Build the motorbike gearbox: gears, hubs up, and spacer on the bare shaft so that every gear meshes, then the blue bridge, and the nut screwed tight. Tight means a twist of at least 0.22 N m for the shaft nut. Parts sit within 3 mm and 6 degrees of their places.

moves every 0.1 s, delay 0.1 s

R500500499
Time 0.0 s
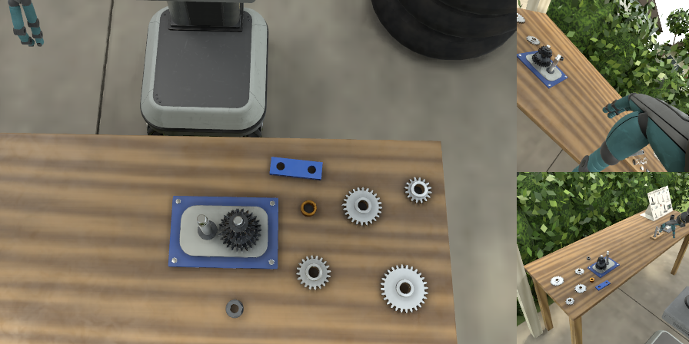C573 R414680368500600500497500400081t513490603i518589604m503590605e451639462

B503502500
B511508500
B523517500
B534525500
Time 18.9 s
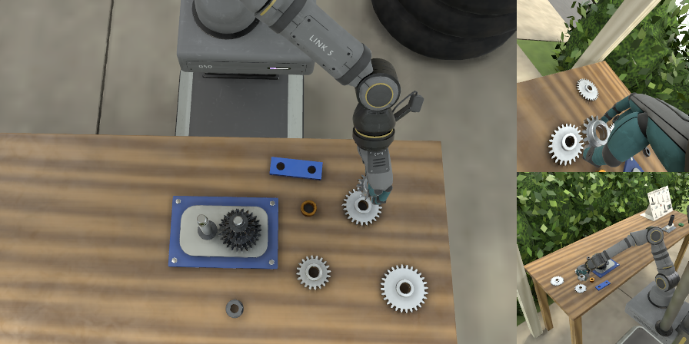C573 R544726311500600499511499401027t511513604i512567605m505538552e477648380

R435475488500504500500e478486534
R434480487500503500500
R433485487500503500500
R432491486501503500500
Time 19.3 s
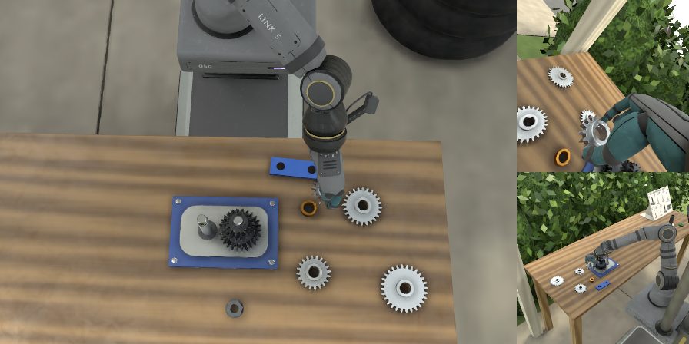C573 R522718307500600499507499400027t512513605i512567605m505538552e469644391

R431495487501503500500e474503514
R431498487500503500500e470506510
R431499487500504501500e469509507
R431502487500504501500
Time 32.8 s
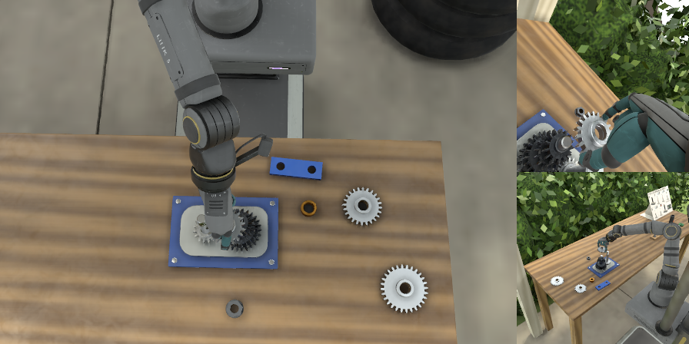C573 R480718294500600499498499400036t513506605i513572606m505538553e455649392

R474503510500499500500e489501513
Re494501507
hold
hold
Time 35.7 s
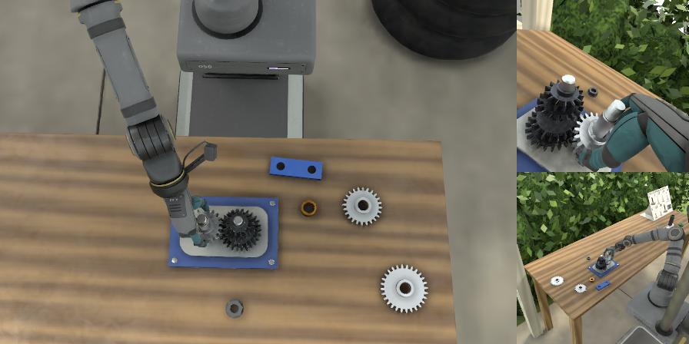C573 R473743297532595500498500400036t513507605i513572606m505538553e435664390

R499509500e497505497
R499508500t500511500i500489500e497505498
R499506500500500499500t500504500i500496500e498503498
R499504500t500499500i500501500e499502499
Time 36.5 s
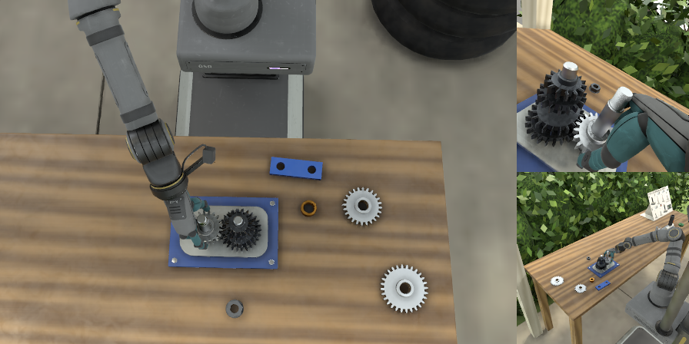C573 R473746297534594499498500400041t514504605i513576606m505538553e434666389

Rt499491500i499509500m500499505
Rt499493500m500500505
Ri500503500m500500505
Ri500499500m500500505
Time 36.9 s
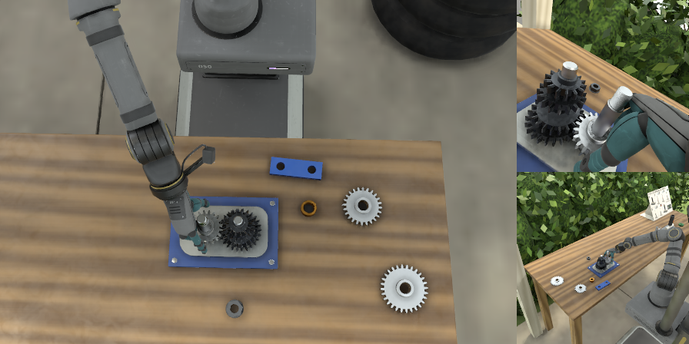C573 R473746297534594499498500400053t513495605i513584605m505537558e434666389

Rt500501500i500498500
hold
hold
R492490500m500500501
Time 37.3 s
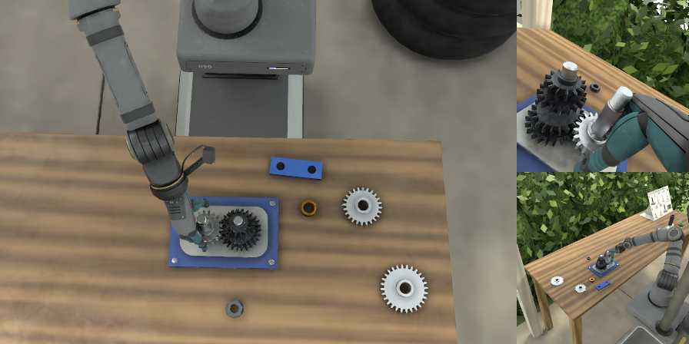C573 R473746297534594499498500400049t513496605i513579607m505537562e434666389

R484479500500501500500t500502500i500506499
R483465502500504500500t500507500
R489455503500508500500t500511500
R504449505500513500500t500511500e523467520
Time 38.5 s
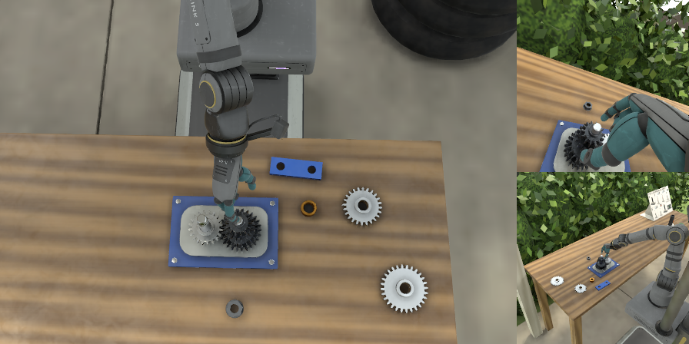C573 R497722304529594485451501413031t513510605i513570606m505537562e478640403

R551519512499520499500t500501500i500497500
R547529510499521499500t500502500
R545537508499521500500t500503499i500495499
R542544508499521500500t500500499i500499500e499529433
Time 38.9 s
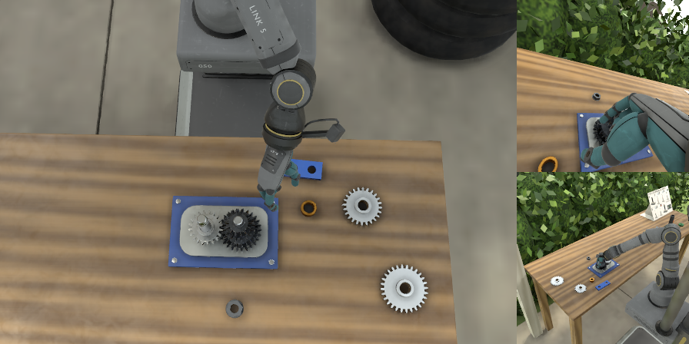C573 R513730308525594478432501427028t513512605i513567605m505537562e476643391

R538547508499519500500t500503500i500496500e510534435
R530542507499516500500t500499500i500501500
R522532506500512500500
R513519504500508500500t500499500
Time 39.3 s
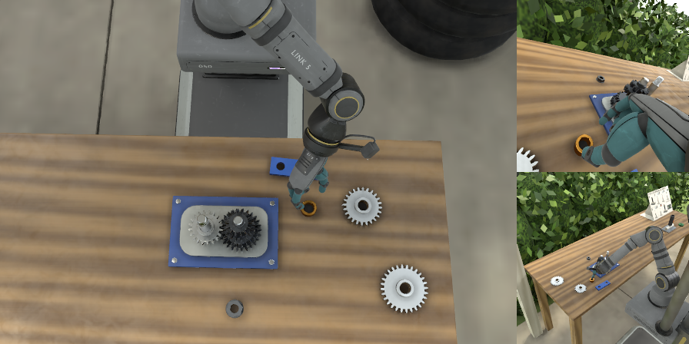C573 R524744310520594472419500442027t513512604i513565605m505537562e480654372

hold
hold
R500500500500500500500
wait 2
R494506496
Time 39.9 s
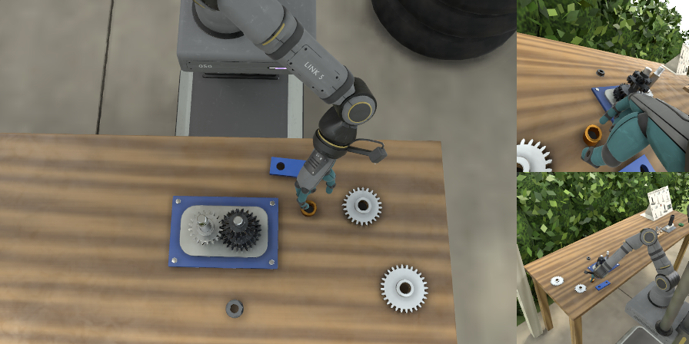C573 R526747311519594472417500444027t513512604i513566605m505537562e482656369

R490512492
R488516491
R491516493
R495515496
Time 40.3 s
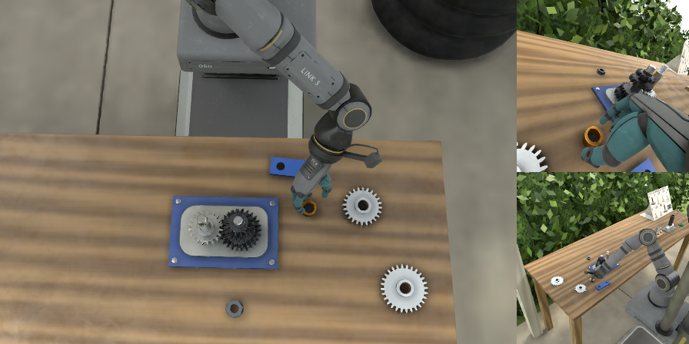C573 R523750309519594472417500444027t513512604i513566605m505537562e481658367

R497514498t500503500i500497500
R498510499t500505500i500495500
R499506500t500505500
Rt500505500i500496500
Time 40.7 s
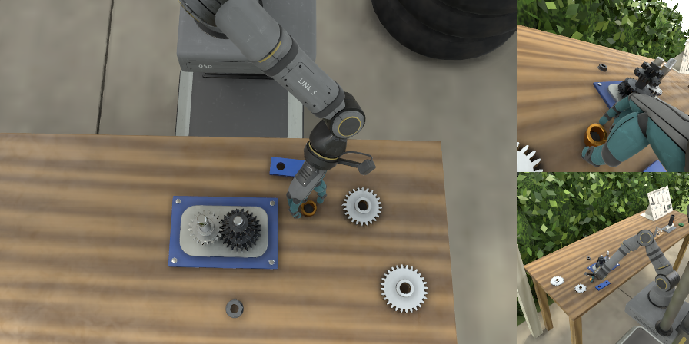C573 R522755308519594472417500444023t513515604i513563605m505537562e482660365

Rt500504500i500496500
Rt500504500i500496500
Rt500504500i500496500
Rt500504500i500501500
Rt500503499i500497499
Rt501507498i501491498m500500498
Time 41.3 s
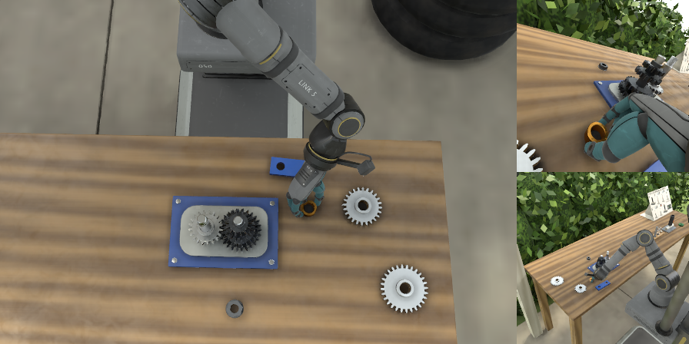C573 R522755308519594472417500444016t513520605i513560605m505537562e482660365

Rt501512497i502485497m500500497
hold
Rt501513497i501487497m500500497
Rm500500497
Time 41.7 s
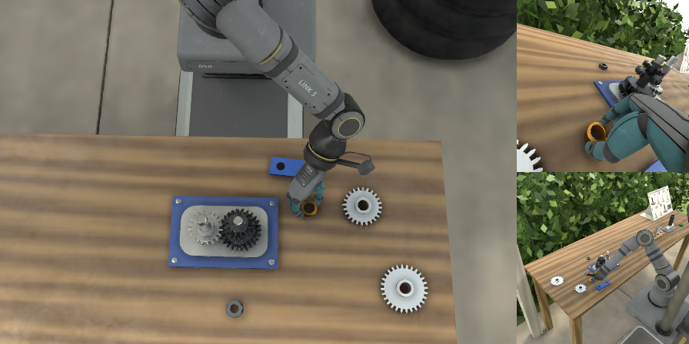C573 R522755308519594472417500444015t513520604i514557605m505537559e482660365

hold
Rm500500497
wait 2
R498499500m500500498
hold
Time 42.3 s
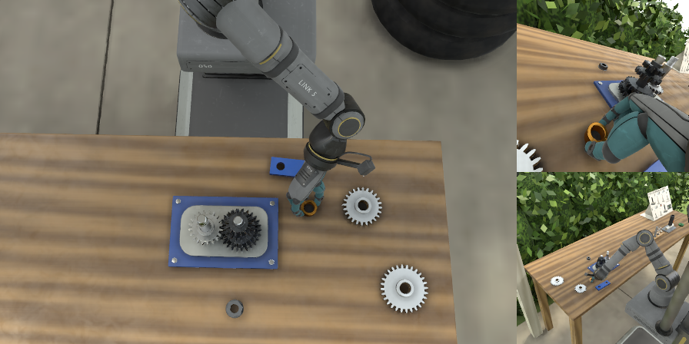C573 R522755308519594472417500444015t513520604i513557605m505537555e482660365

hold
Rm500501498
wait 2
R500498500
R500495500
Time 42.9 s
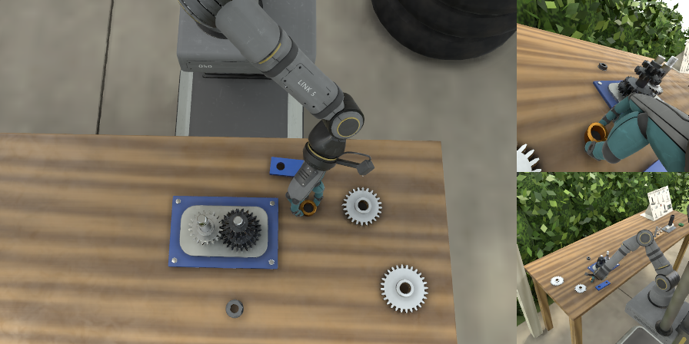C573 R522755308519594472417500444015t513520604i513557605m505538552e482660365

R500491500
R499486500
R498478500500499500500
R496470499500498500500e491484518
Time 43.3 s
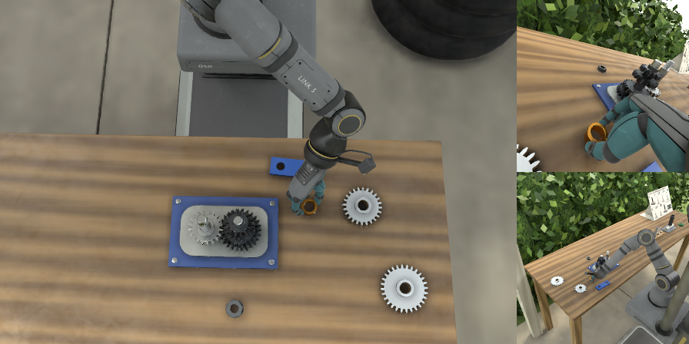C573 R522751308519594472417500444015t513520604i513557605m505538552e481658368

R489462497500493500500e485478527
R480459495500488500500
R472458493500483500500
R468460493500480500500
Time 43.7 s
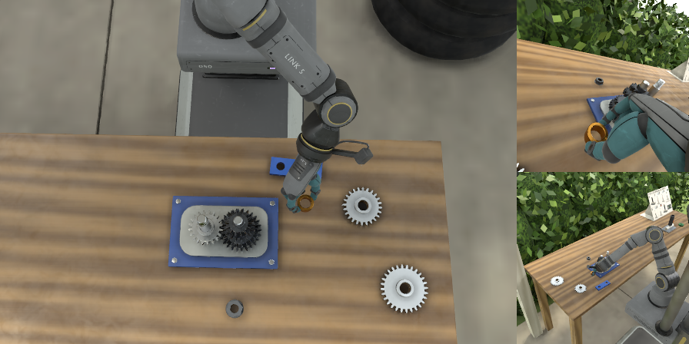C573 R517738307522594474424500435015t513520604i513557605m505538552e476649379

R466462492500478500500
R465464492500478500500
R464466492500477500500
R463469491500477500500e496492533
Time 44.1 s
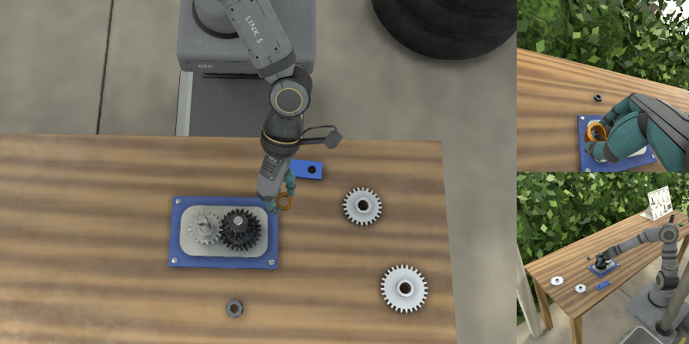C573 R506726305528594481443501418015t513520604i513557605m505538552e475642396

R460474489500477500500e474500518
R457479488499478500500e446510506
R454485488499478500500e426522500
R452490488499477500500e418534497
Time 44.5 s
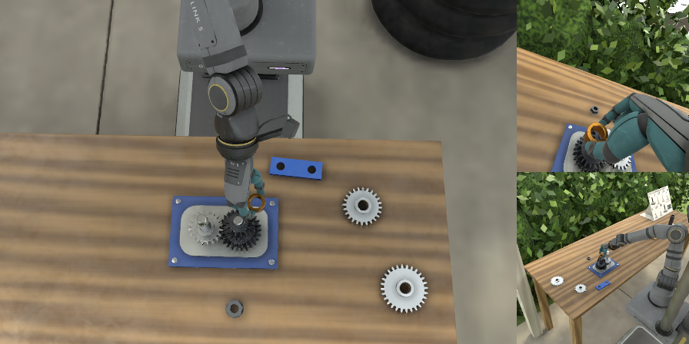C573 R493718301532594489467500406015t513520604i513557605m505538552e461644400

R451497488500477500500e420545495
R452502488500478500500e430551494
R459505490500482500500e446548494
R469505493500486500500
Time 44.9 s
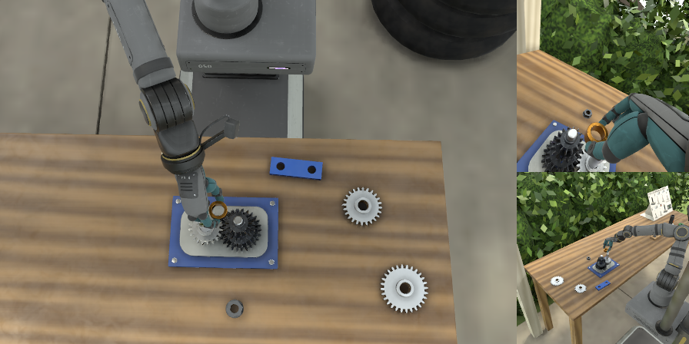C573 R477718297534594497491500400015t513520604i513557605m505538552e437659398

R482503496
hold
Rt500513497
hold
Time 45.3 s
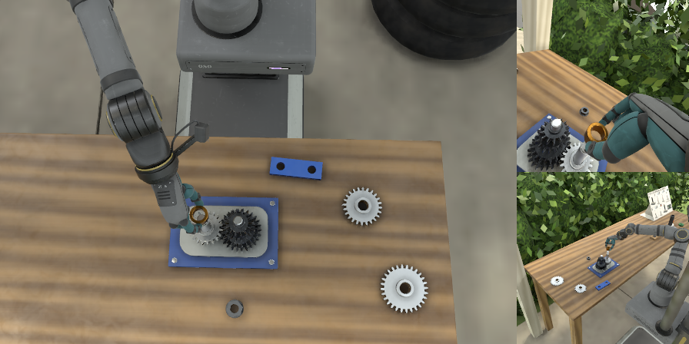C573 R473719297534594500498500400015t513520604i513557605m505538552e432665397

hold
hold
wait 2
R501499499
hold
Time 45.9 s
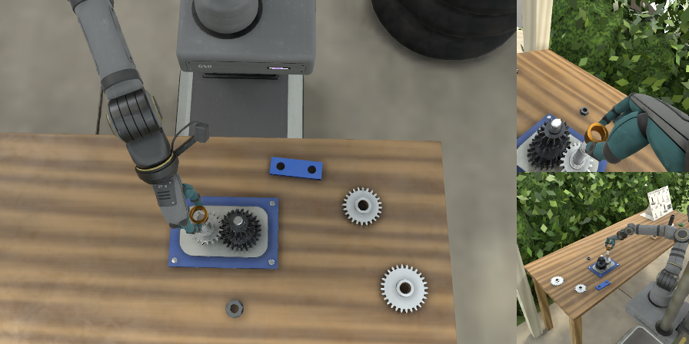C573 R473719296534594500498500400015t512520604i513557605m505538552e432665397

hold
hold
R500505500
R500509501499499500500
R501513501
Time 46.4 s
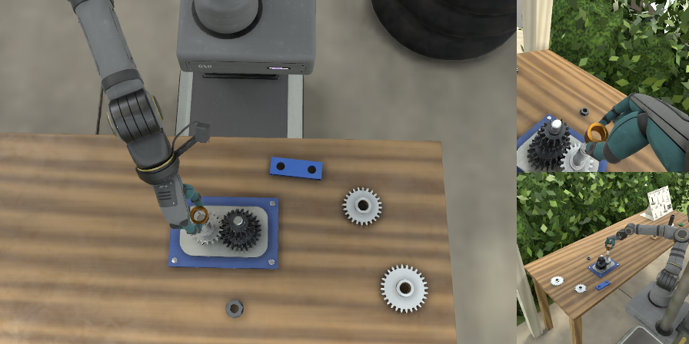C573 R473719296534594500498500400015t512520604i513557605m505538552e432665397

R500513501
R500514500
R500514500
R500513500
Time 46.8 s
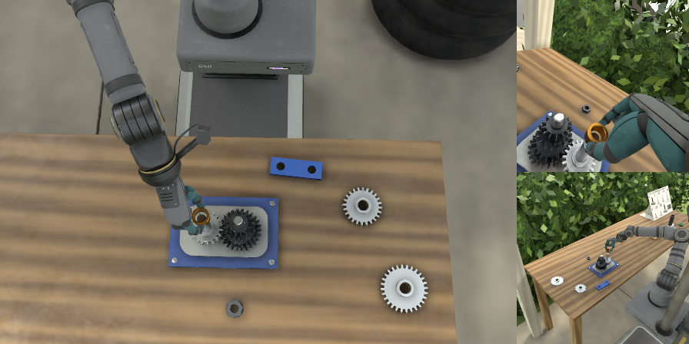C573 R473724297534594499499499400015t512520604i513557605m505538552e432666397

R500512500
R500510500
R500508499
R500505499
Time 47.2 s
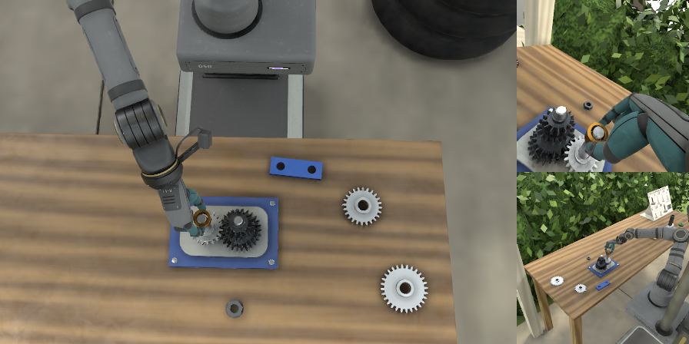C573 R473728297534594499499499400015t512520604i513557605m505538552e432666396

hold
hold
hold
R500505500
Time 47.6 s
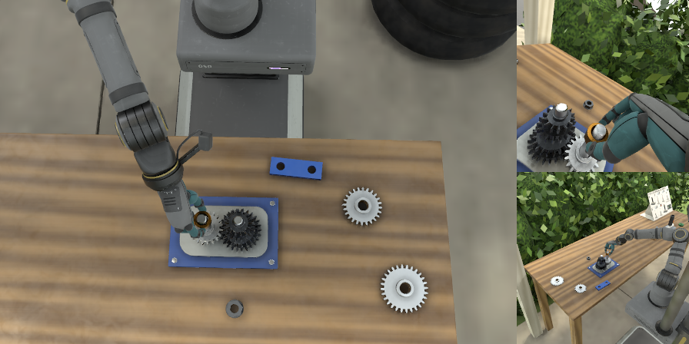C573 R473729297534594499499499400015t512520604i513557605m505538552e432666395

R500511500
R500517500
R500520500
R499520500
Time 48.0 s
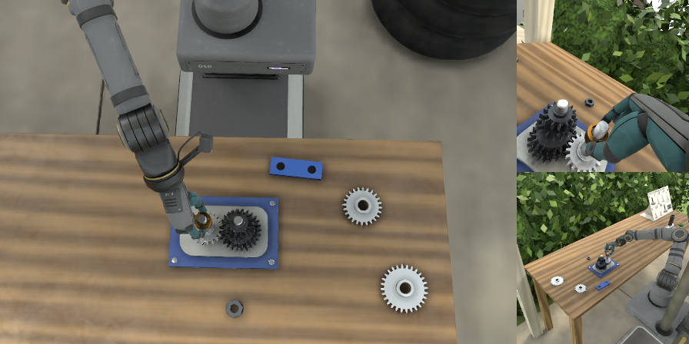C573 R473733297534594499499499400015t512520604i513558605m505538552e432667394

R500519500
R500515500e499504495
R500512500t502510498i502491498e499503496
R500508500t501503499i501497499e499502498
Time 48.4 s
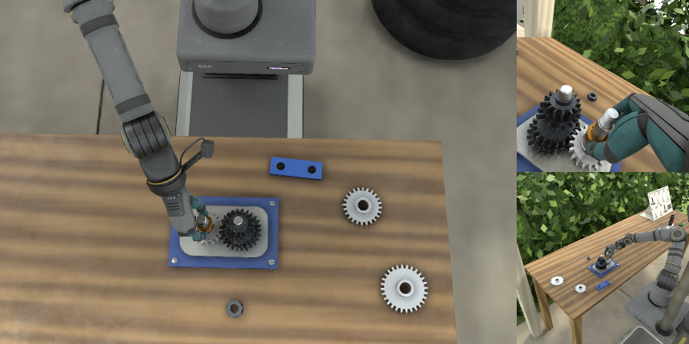C573 R473739297534594499499499400015t512520604i513557605m505538552e431668392

R500504500t500499500i500501500e501500499
Ri499501500e501500499
Rt500498500i500501500
Rt500497500i500502500
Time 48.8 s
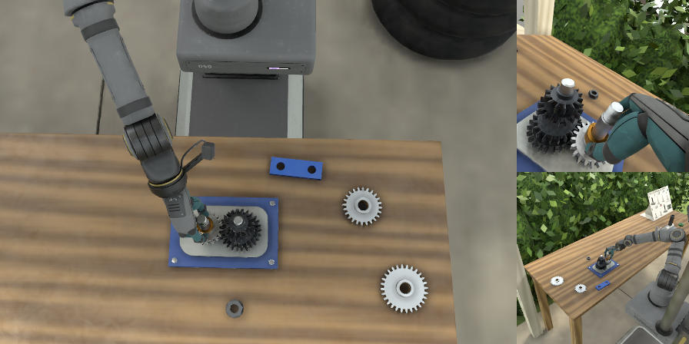C573 R473741297534594499499499400018t512519604i512560605m505538552e432668392

Rt500494500i500506500m500500502
Rt500494500i500507500m500499505
Rt501495500
Rm500500505
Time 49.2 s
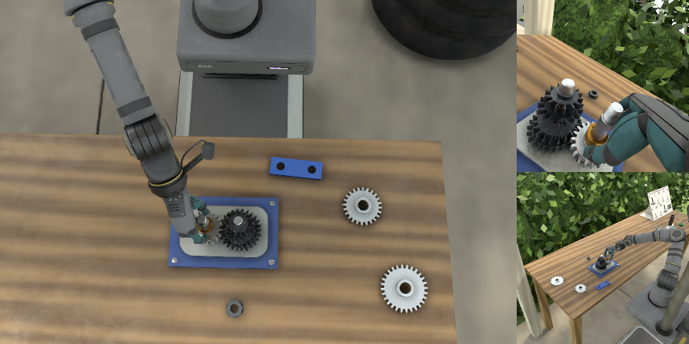C573 R473741297534594499499499400026t512513604i513565605m505537555e432668392

Rm500500505
hold
Rm500499503
hold
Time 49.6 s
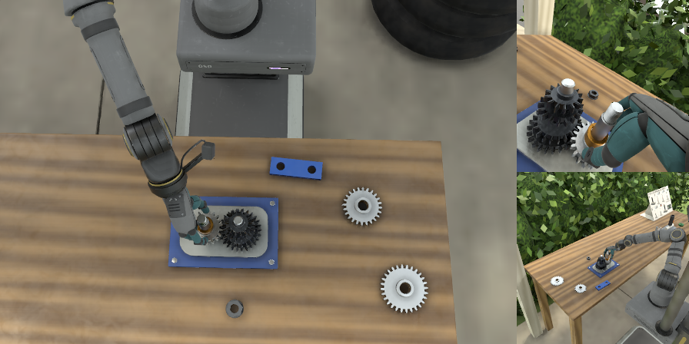C573 R473741297534594499499499400028t513511604i513567605m505537561e432668392

R499499500m500500501
R492491500
R484481500t500499500i500502500
R487468502500501501500t500493500i500507500
R499459505500500503500t500487500i500513500e504488514
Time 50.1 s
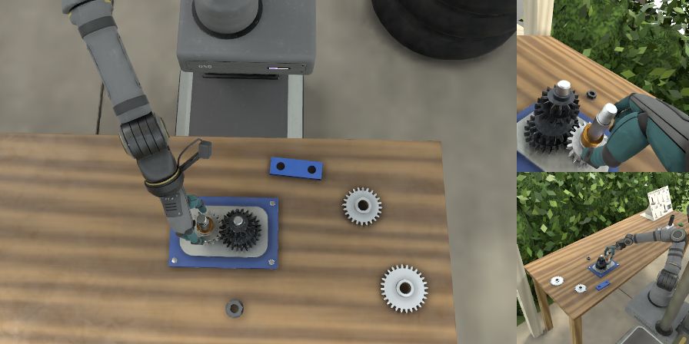C573 R470737297534594499499499400029t513511604i513568605m505537562e430668395

R521458507500500505500t500483500i500516500e517475509
R541464509501500506500t500484499i500514499e528467503
R557477511501500507500i500509498e539462497
R565489512501500507500
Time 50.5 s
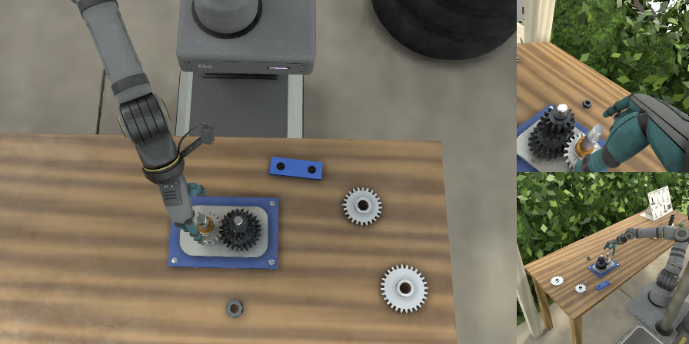C573 R477724299529596499498499400056t513493604i512586605m505537562e438658397

R568498513500500507500
R568504513500500507500
R567510513500500507500e558475488
R565515512500500507500e554484485
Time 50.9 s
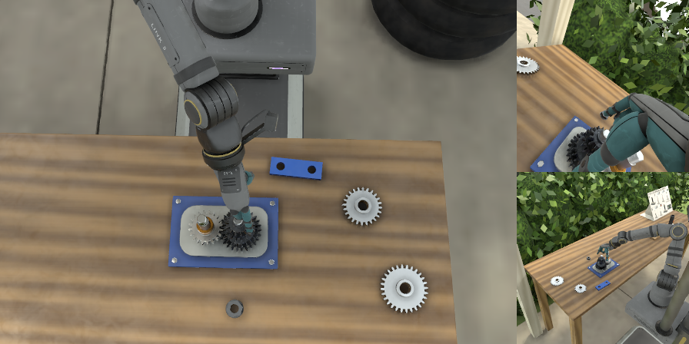C573 R500723304520598499498500400059t513490603i513585605m505537562e457647394

R563521512500500507500
R562526512500500507500
R561530512500500507500
R561533511500499507500e527517459
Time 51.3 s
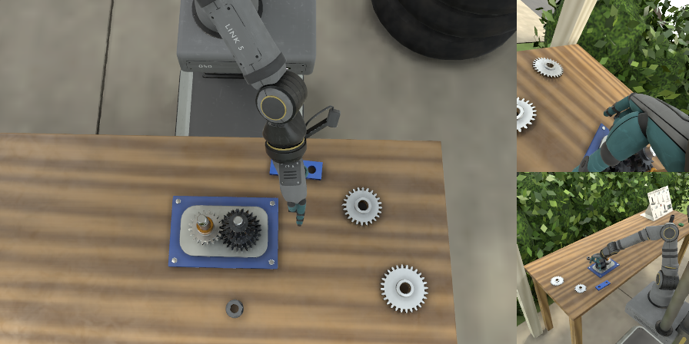C573 R521731308512599500498500400059t513490603i513585605m505537562e472646386

R560534511500499507500e527524454
R559534511500500507500e531528455
R551530510500500506500e532527463
R541524509500500505500
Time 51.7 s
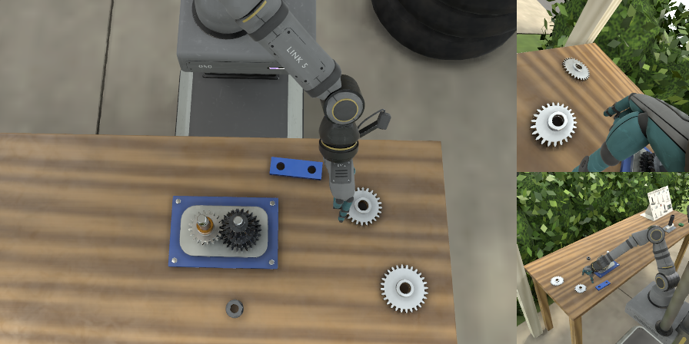C573 R541742312503600500498500400059t513490603i513585605m505537562e482654371

R525515506
hold
hold
hold
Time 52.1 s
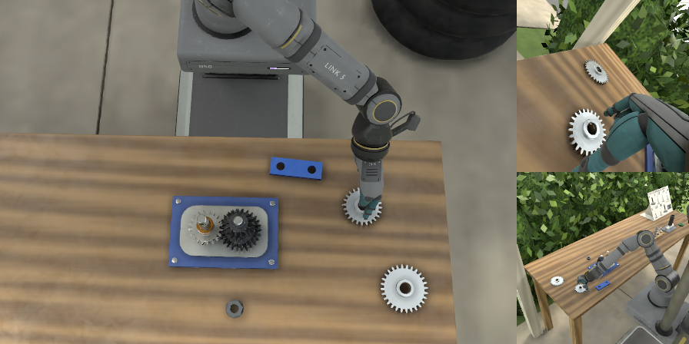C573 R550747314500600500499500400059t513490603i513585605m505537562e487658368

hold
hold
hold
hold
R499499500
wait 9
R498505494500498500500
R498511488499496500500
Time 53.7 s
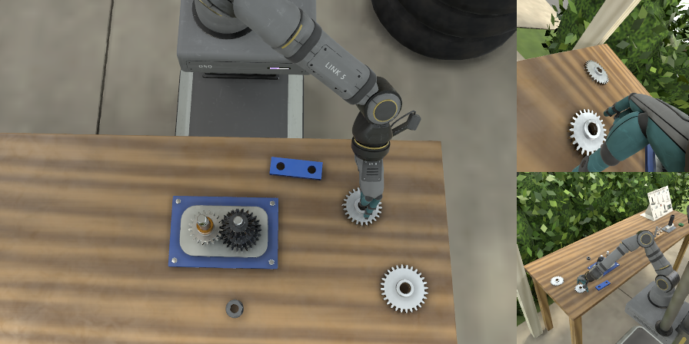C573 R549748313500600500499500400059t513490603i513585605m505537562e487658367

R498515486500495500500
R498515488500495500500
R499512492
R499511496
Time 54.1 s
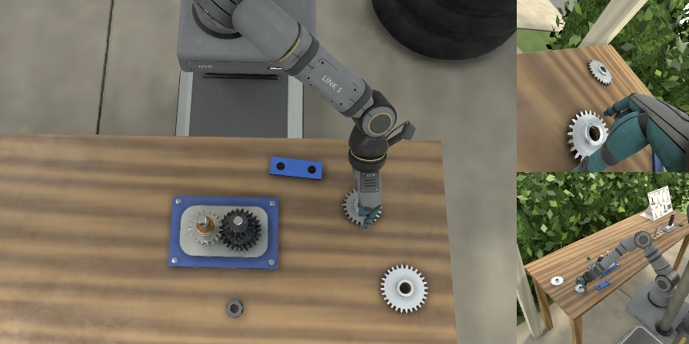C573 R549753309499600500505500400059t513490603i513585605m505537562e487662364

R499509498
R499509499t500506501i500498500
R499506499t500508501i500495500
R499504500t500508501i500496500
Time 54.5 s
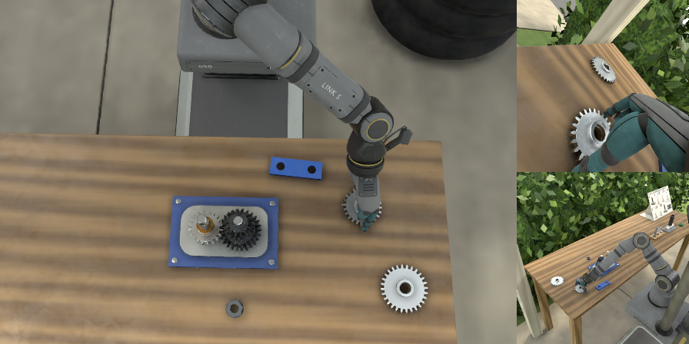C573 R549756309500600500505500400052t513495604i513582606m505537562e488663363

Rt500505500i500504499
Rt500504501i500501500
Rt500509501i501493501m500500498
Rt500515502i501484503m500500497
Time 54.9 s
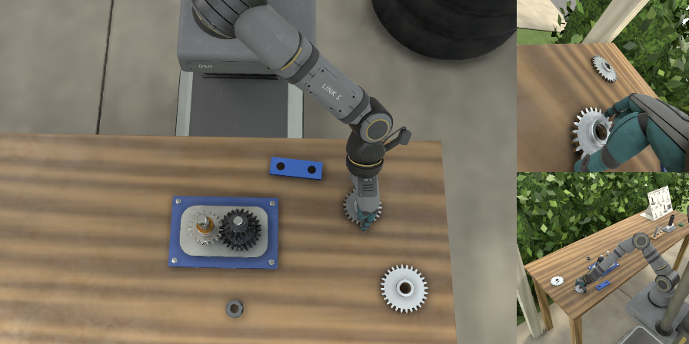C573 R549756309500600500505500400049t513498605i512582606m505537562e488663363

Rt500516501i501484502
Rt500516501i501484502m500500497
Rm500500497
hold
Rm500500497
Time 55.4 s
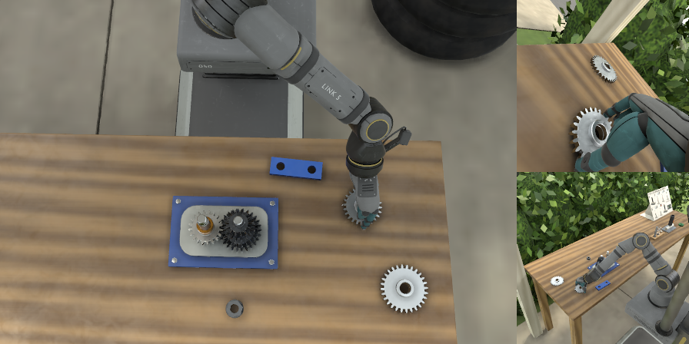C573 R549756309500600500505500400046t513500605i513579607m505537557e488663363

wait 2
R499500500i500485501m500500498
R499499500
R499497500
R499494500m500501499
R500490500
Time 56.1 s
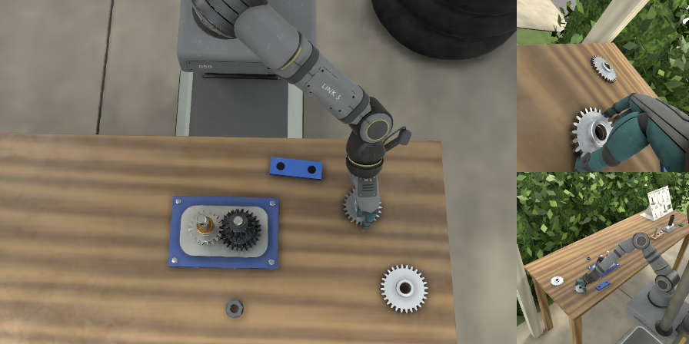C573 R549756309500600500505500400046t513500605i513579607m505537554e487663363

R499485499
R497477499
R493467499e489485512
R481459497e481479520
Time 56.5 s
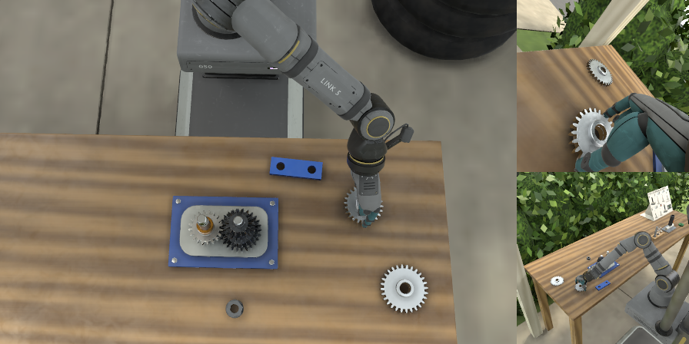C573 R548749309500600500505500400046t513500605i513578607m505538553e486660366

R467455495500501500500e475475526
R454456493e473474533
R448457492500502500500e473475537
R445459492e476477539
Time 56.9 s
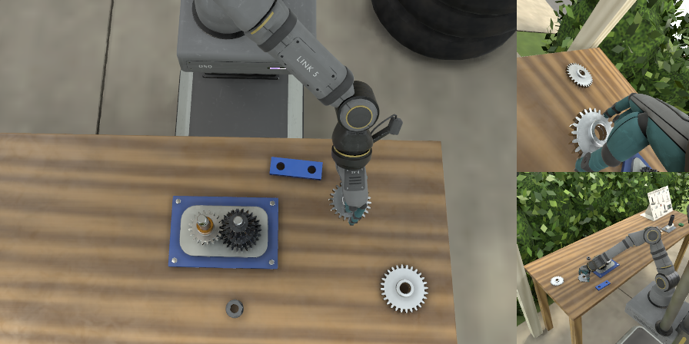C573 R536735306500600500504500400046t513500605i513578607m505538553e477651376

R444460492e479480539
R442462491500501500500e481484536
R441466491500502500500e482488532
R439473490e482493527
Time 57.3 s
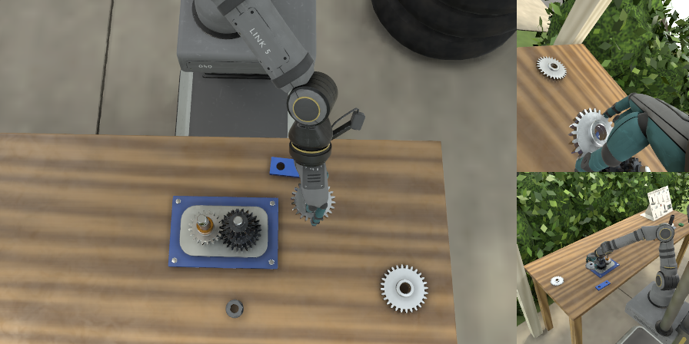C573 R517722304500600499502499400046t513500605i513578607m505538553e470645388

R437480490500502501500e480497521
R435488490
R433494490500502500500
R433499490
